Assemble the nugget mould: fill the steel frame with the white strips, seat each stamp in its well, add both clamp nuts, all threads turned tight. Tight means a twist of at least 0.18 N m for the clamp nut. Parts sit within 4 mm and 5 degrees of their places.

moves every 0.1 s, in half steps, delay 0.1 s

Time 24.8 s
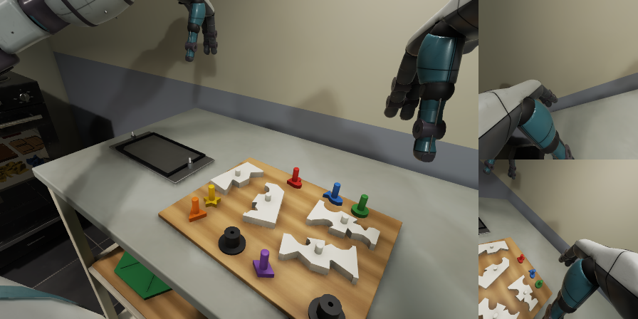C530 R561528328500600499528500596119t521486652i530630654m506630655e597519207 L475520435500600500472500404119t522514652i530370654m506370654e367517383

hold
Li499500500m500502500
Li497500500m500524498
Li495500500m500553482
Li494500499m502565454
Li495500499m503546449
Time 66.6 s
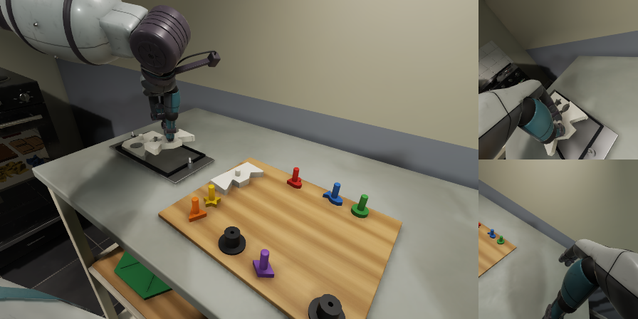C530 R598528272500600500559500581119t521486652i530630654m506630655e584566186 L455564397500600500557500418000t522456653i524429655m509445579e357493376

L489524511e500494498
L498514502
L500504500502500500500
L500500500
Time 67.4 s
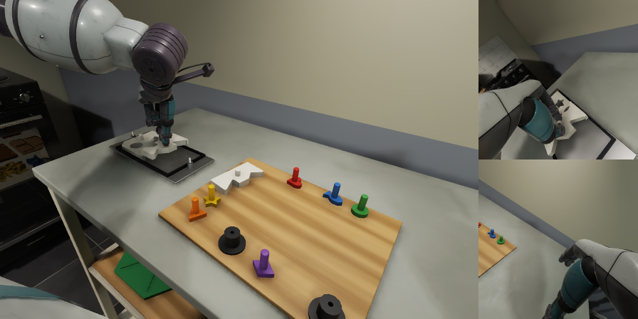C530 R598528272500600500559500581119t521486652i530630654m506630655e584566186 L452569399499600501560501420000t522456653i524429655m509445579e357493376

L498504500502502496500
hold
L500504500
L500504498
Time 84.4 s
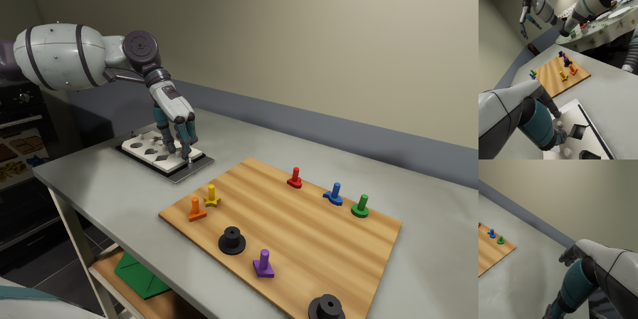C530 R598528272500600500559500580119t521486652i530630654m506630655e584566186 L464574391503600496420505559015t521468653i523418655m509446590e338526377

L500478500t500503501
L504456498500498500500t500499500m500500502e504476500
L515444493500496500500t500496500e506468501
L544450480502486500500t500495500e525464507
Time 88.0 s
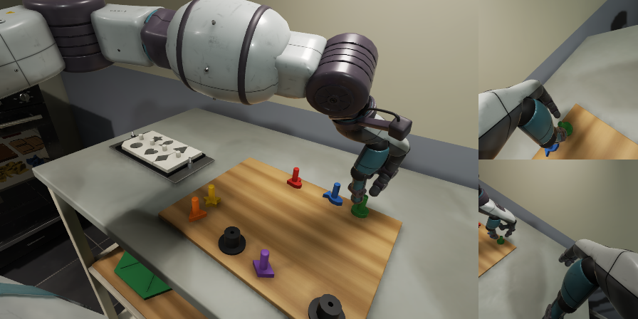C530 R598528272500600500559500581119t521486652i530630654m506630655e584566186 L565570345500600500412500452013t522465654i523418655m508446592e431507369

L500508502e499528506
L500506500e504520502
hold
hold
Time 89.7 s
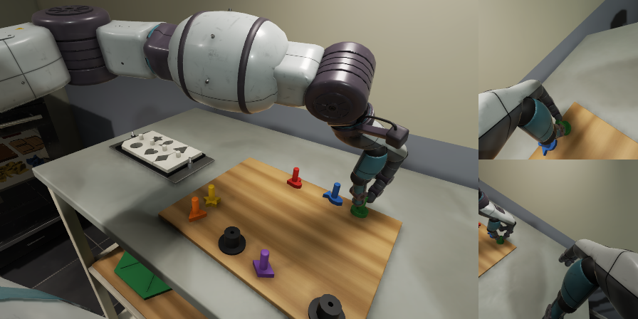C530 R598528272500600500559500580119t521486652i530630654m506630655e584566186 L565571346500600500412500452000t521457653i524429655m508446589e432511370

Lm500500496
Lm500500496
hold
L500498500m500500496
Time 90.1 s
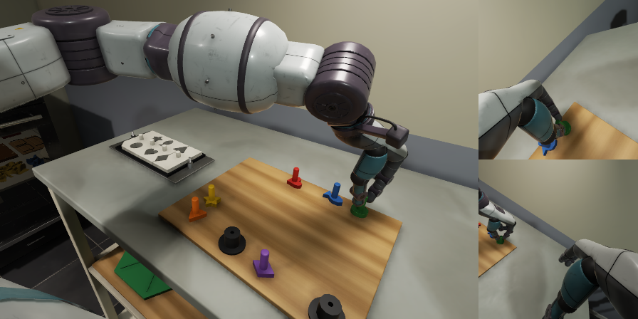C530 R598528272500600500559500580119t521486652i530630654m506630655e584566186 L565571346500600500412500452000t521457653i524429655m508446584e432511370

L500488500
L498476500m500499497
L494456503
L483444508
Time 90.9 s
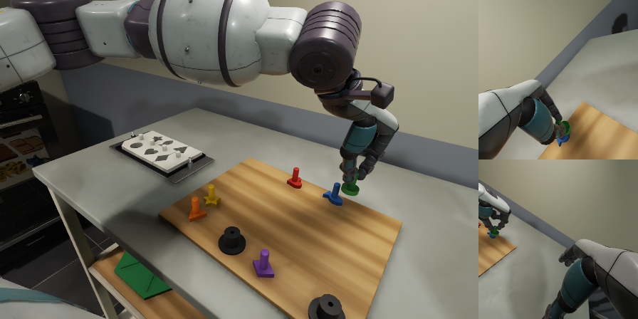C530 R598528272500600500559500581119t521486652i530630654m506630655e584566186 L550558352501600501412501452000t521457653i524429655m509445579e416505375

L395496548e389498529
L397498546e391500523
L397498546e390504519
L395500548e386506515
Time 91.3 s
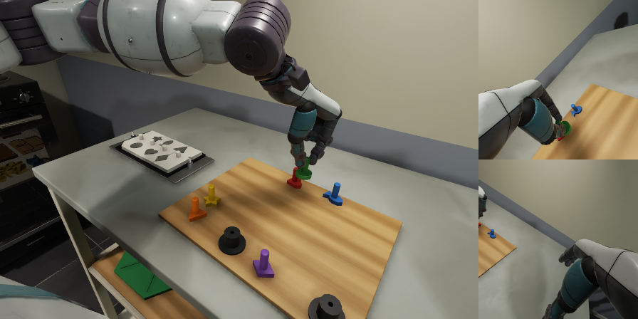C530 R598528272500600500559500581119t521486652i530630654m506630655e584566186 L532558360501600501412501452000t521457653i524429655m509445579e394505381

L395500548500500500500e387508509
L395502548e385514504
L397502548e390516499
L397500548e388510493
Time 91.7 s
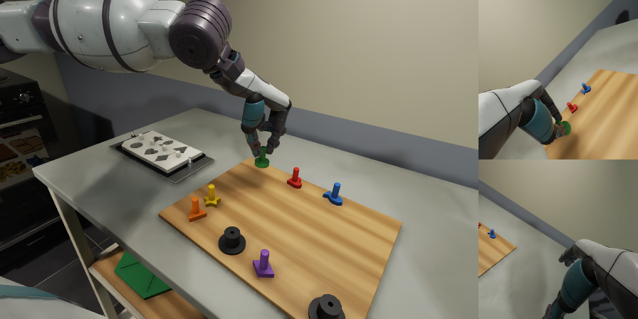C530 R598528272500600500559500581119t521486652i530630654m506630655e584566186 L510558370502600501412502452000t521457653i524429655m509445579e370508382

L397500548e387508487
L395500546e389516483
L397500546e394514477
L397502546e394518473
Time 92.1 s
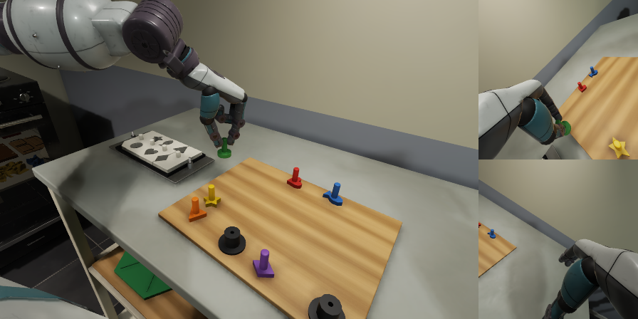C530 R598528272500600500559500581119t521486652i530630654m506630655e584566186 L489558380502600501412502452000t521457653i524429655m509445579e347511378

L397498548500500500500e397514465
Re500500502 L395502546e399518464
L397496548e404510458
L397508546e408518457
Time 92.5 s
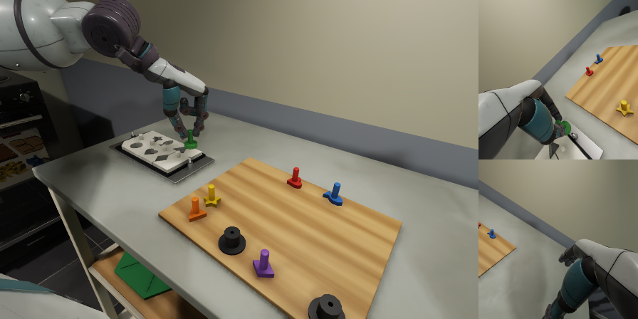C530 R598528272500600500559500581119t521486652i530630654m506630655e584566186 L467558389503600501412503452000t521457653i524429655m509445579e326515371

L399500548500500500500
L397506546
L399512544
L405516545e432518453
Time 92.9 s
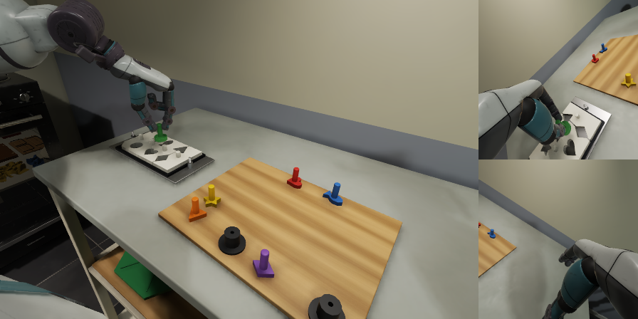C530 R598528272500600500559500580119t521486652i530630654m506630655e584566186 L446559399503600501412503453000t521457653i524429655m509445579e309519361

L420528538e442518458
L439532528e457518468
L466530515500500500500e478514482
L485526507
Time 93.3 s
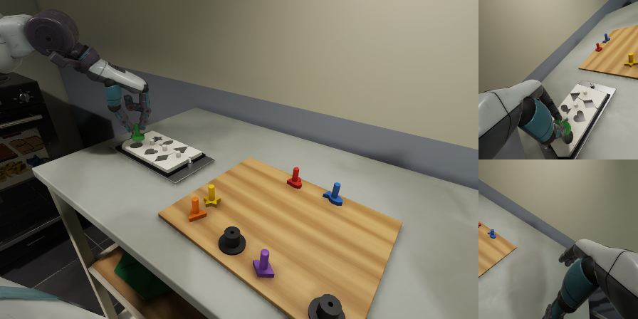C530 R598528272500600500559500581119t521486652i530630654m506630655e584566186 L431564406503600501412503453000t521457653i524429655m509445579e300522354

L498514502
hold
hold
hold
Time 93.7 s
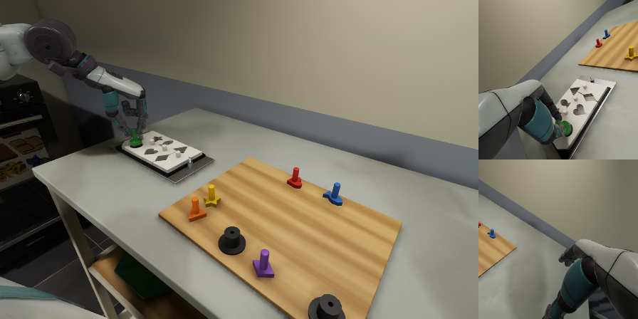C530 R598528272500600500559500580119t521486652i530630654m506630655e584566186 L430567406503600501412503453000t521457653i524429655m509445579e299523354

L498502498502500500500
L498504498502500498500
L500506498
L500508500502500498500
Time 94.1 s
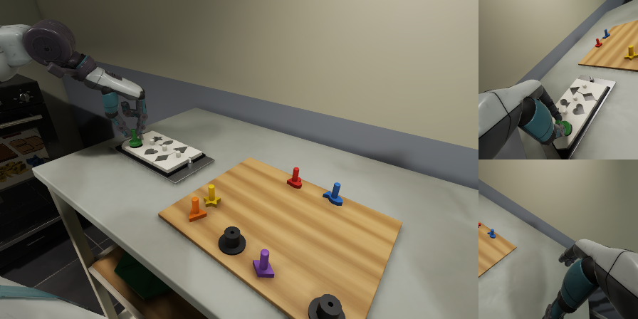C530 R598528272500600500559500581119t521486652i530630654m506630655e584566186 L430567406504600502412504452000t521457653i524429655m509445579e299524353

L500510500
L500512500
L500512500
L500512500
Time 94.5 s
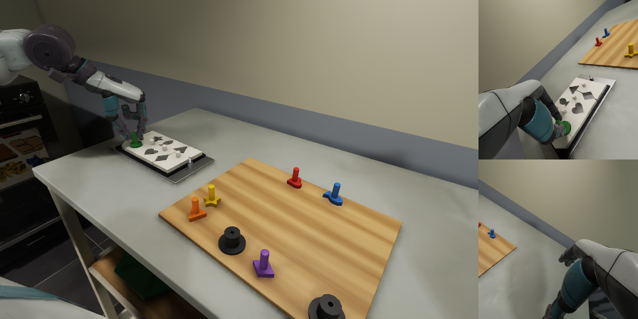C530 R598528272500600500559500580119t521486652i530630654m506630655e584566186 L430570406504600503412505453000t521457653i524429655m509445579e298525353

L500512500
L500512500
L500510500
L500506500
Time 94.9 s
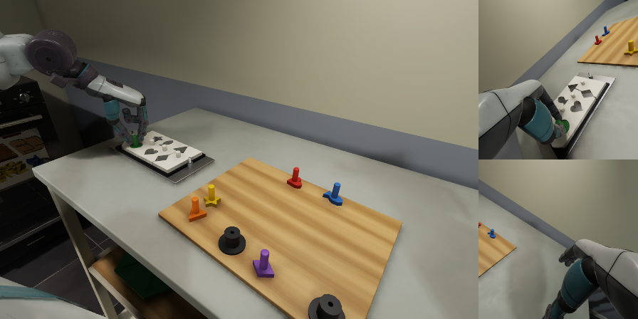C530 R598528272500600500559500580119t521486652i530630654m506630655e584566186 L430572406504600503412505453000t521457653i524429655m509445579e298526353

hold
L500502500
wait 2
Lt502496499i501504499
Lt499500500i500501500
Lt500501500i500499500
hold
Lt500501500i500499500
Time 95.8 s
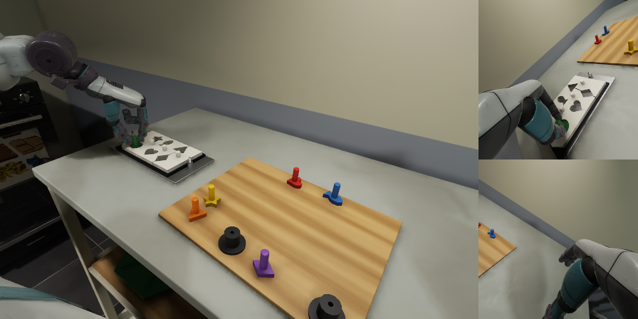C530 R598528272500600500559500580119t521486652i530630654m506630655e584566186 L430572406504600503412505453002t521458653i524427655m509445579e298526353

Li500499500
Lt500505500i499495500m500500501
Lt500508500i498491499m500501506
Lt500506500i499493499m500501505
Lt500502500m500503506
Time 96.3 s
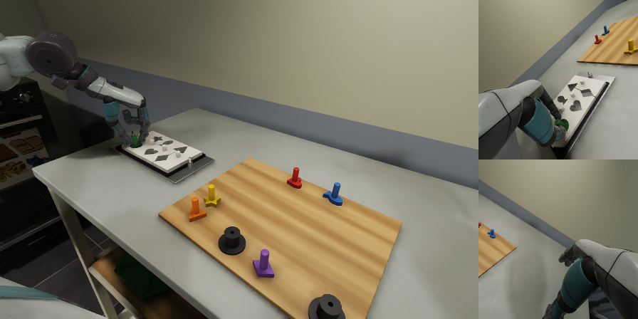C530 R598528272500600500559500580119t521486652i530630654m506630655e584566186 L430573406504600503412505453010t521464653i523421655m509446583e298526353

Li500499500m500500507
hold
L500494500m500498505
L500482500
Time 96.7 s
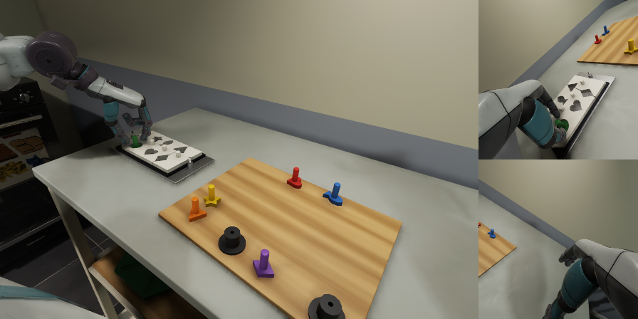C530 R598528272500600500559500580119t521486652i530630654m506630655e584566186 L430572406504600503412505453012t521465653i523419654m509446591e298526353

L502464498
L505444494e504478502
L522444478e517474512
L553462451498502502500e532472525
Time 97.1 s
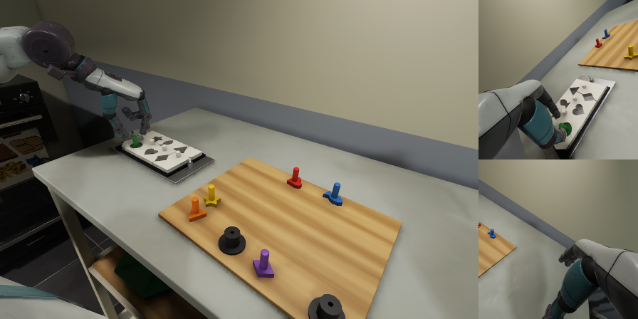C530 R598528272500600500559500580119t521486652i530630654m506630655e584566186 L431564405504600503412505452012t521465653i523419654m509445593e299522353

L578486429498504502500e547480537
L586496422498504502500e554482542
L584498422500504502500e558484542
L584498422500504502500e566484545
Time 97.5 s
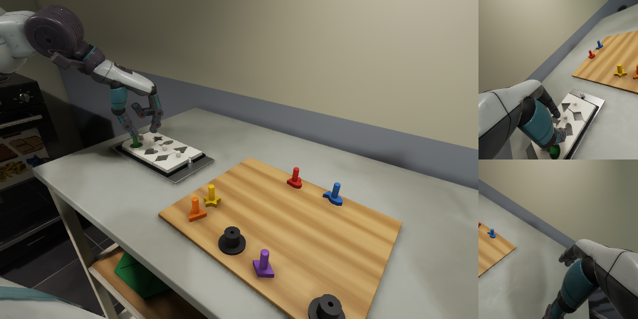C530 R598528272500600500559500580119t521486652i530630654m506630655e584566186 L446561391503600502411503454012t521465653i523419654m509445593e310518362

L584498420e572480543
L584502420498504502500e578480544
L584498422e584480543
L584506420498504502500e590488543
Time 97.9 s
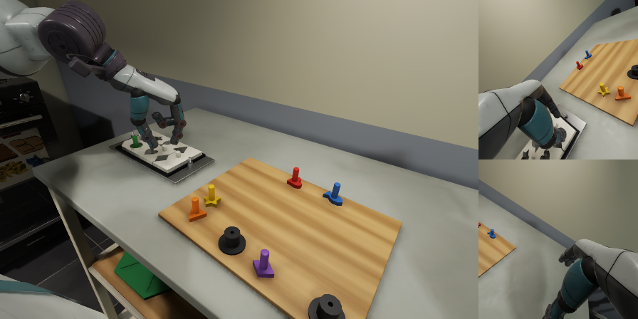C530 R598528272500600500559500580119t521486652i530630654m506630655e584566186 L463561375502600501410502457012t521465653i523419654m509445593e326514371

L584502422498504500500e597482538
L582504422498504500500e599482534
L576508429500504502500e597486530
L564512440e586488523
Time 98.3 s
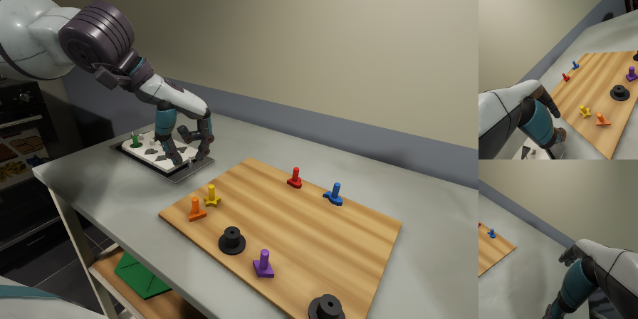C530 R598528272500600500559500581119t521486652i530630654m506630655e584566186 L480562359501600500409501459012t521465653i523419654m509445593e347510378

L547516456500502500500
L525518474
L511514489
hold
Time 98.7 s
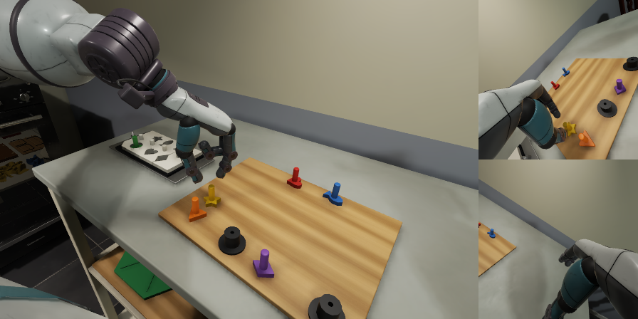C530 R598528272500600500559500580119t521486652i530630654m506630655e584566186 L489565351500600500408500460012t521465653i523419654m509445593e356510380

hold
hold
hold
L500504500
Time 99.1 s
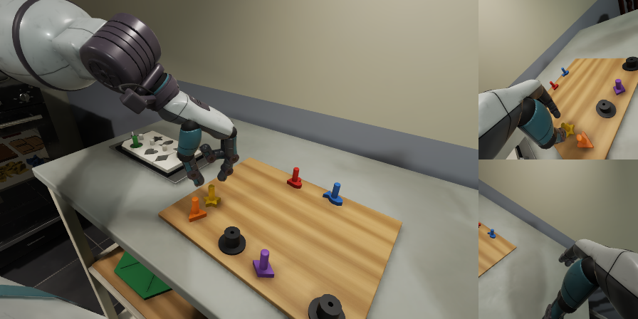C530 R598528272500600500559500580119t521486652i530630654m506630655e584566186 L489565351500600500408500460012t521465653i523419654m509445593e356511380

L500510500
L500516498
L500520498
L500520500
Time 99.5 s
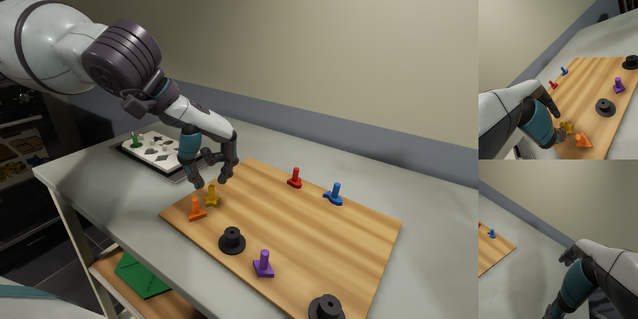C530 R598528272500600500559500580119t521486652i530630654m506630655e584566186 L489568350500600500408500460012t521465653i523419654m509445593e356513381

L500520500
L500514500
L500510500
hold
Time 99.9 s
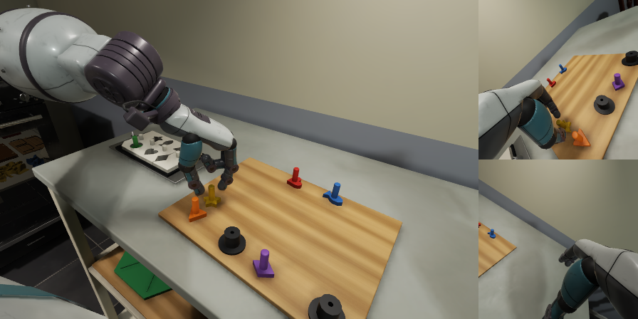C530 R598528272500600500559500580119t521486652i530630654m506630655e584566186 L489571350500600500408500460012t521465653i523419654m509445593e356515381

L500502500
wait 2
Lt500497500i500502500
Lt500495500i500504500
hold
Lt500496500i500504500
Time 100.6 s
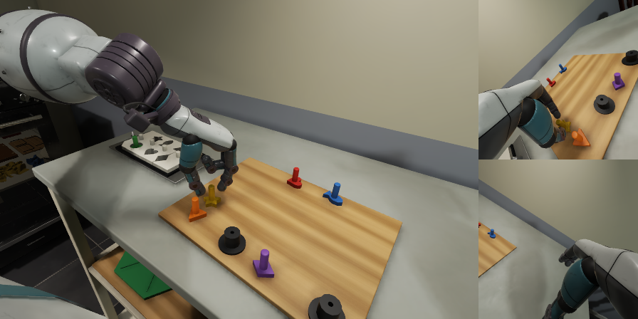C530 R598528272500600500559500580119t521486652i530630654m506630655e584566186 L489571350500600500408500460008t521462653i523421655m509445593e356515381

Lt500496500i500504500
Lt500496500i500504500
Lt500496500i500504500
Lt500496500i500504500
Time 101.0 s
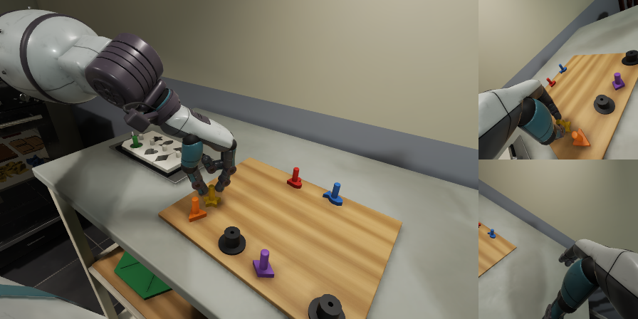C530 R598528272500600500559500580119t521486652i530630654m506630655e584566186 L489571350500600500408500460001t521457653i524425655m509445593e356515381

Lt500499499i500501499
Lt501495498i501504498m500500498
Lt501492497i501507497m500501496
Lt501493498i501507498
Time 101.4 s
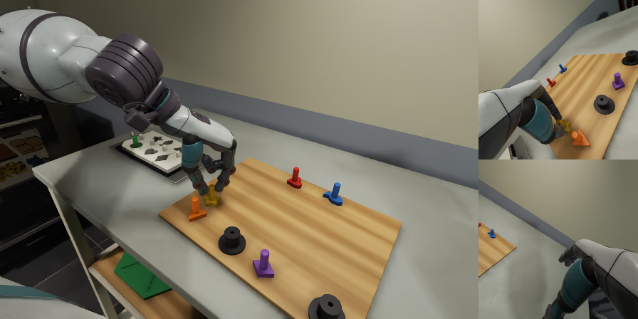C530 R598528272500600500559500580119t521486652i530630654m506630655e584566186 L489571350500600500408500460000t521456653i524427654m509445591e356515381

Lm500500496
Lm500500496
Lm500500496
Lm500500496
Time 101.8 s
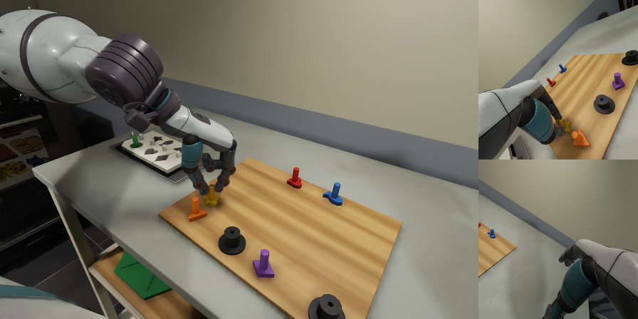C530 R598528272500600500559500580119t521486652i530630654m506630655e584566186 L489571350500600500408500460000t521456653i524427654m509446586e356515381

hold
L500494500m500500496
L498486502
L491474513500498500500m500499497
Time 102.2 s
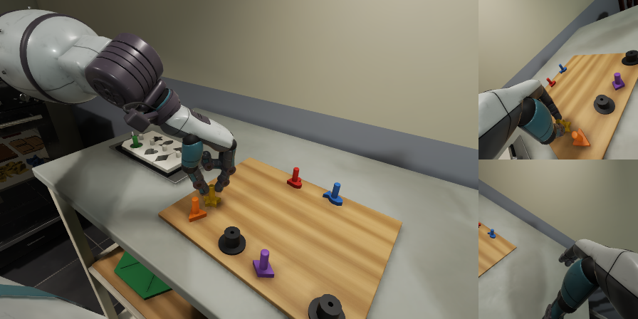C530 R598528272500600500559500580119t521486652i530630654m506630655e584566186 L489571350500600500408500460000t521456653i524427654m509446582e356514381

L479466530500492500500e469476491
L465466551500484500500e455474485
L449472569500478500500
L439478582500476500500
